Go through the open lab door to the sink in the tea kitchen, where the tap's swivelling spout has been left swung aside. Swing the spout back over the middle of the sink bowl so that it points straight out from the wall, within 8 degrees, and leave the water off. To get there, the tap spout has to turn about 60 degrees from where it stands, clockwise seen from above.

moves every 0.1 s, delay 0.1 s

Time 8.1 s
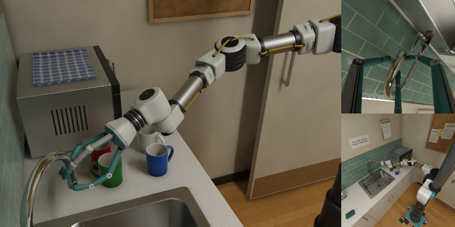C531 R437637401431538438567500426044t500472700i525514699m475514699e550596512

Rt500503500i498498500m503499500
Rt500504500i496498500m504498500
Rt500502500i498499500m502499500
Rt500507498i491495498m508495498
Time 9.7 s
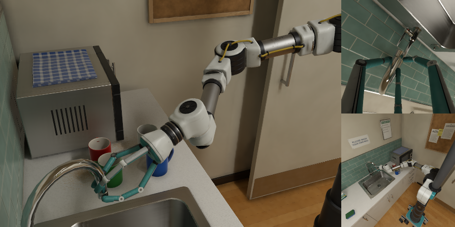C531 R460637390424538447557500418031t500476700i518511700m482510699e551599513

R531499461500506500500t500503499
R526499462500506500500t500503499
R521499466500506500500
R515499472500505500500
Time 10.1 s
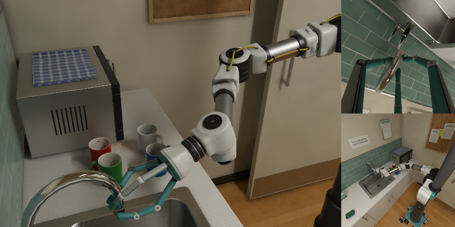C531 R469637379421537452552500414029t500479699i518511700m482510699e553601500

R510498479
R506498487500502500500
Rt500501500
hold
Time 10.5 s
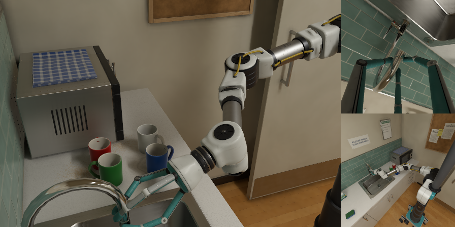C531 R473637370419537456548499412029t500479699i518511700m482510699e556602491

R502499500
hold
Rt500499500
hold
Rt500496500i503501500m496502501
Rt500495500i504502500m495503500
hold
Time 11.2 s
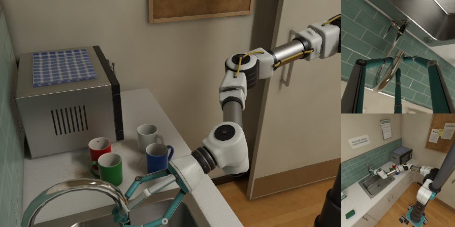C531 R474637370419537456548499412032t500477699i520511700m480511700e556602490

hold
R503498500t500497500i503502500m498502500
R508496503t500492500i507504499m493504500
R514493506t500487500i512507499m489507500
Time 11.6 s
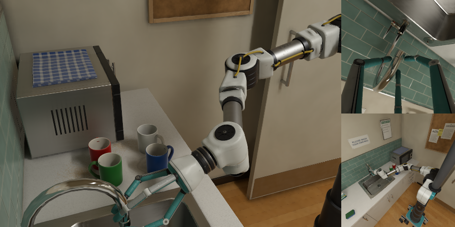C531 R474637370419537456548499412042t500472699i523514700m477514699e556602490

R522489511t500488500i511506500m489506500e494495517
R529486514e492491520
R538482518e492492525
R543480521e493495526
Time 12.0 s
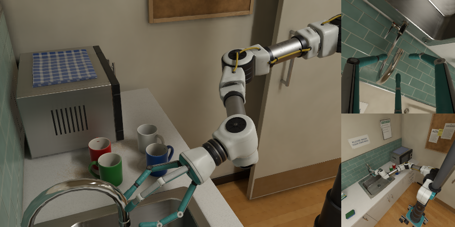C531 R482633375418537456548499412068t500459699i535520700m465520699e554601496

R546478523e494495526
R545479522e495495522
R538482518e496494517
R528487513
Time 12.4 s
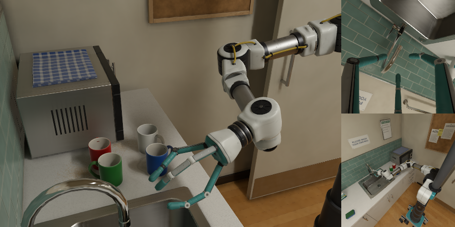C531 R495627382419537455548499412069t500459699i535520700m465520699e552599505

R516493507
hold
hold
hold
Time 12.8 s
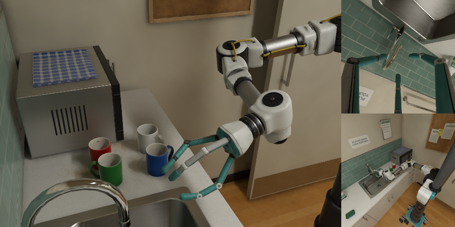C531 R502624386419537456548499412069t500459699i535520700m465520699e551598508

hold
hold
hold
hold
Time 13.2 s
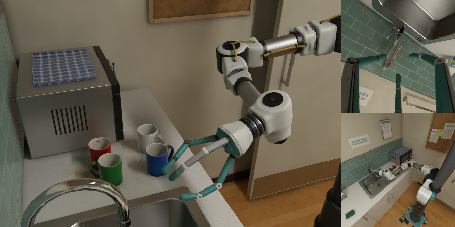C531 R502624386418537456548499412069t500459699i535520700m465520699e551598508

hold
hold
hold
hold
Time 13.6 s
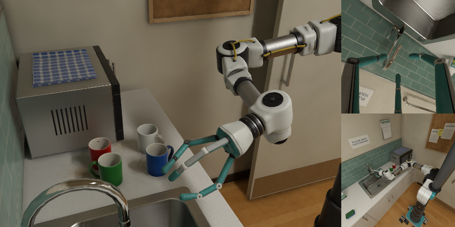C531 R502624386418537456547499412069t500459699i535520700m465520699e551598508

done
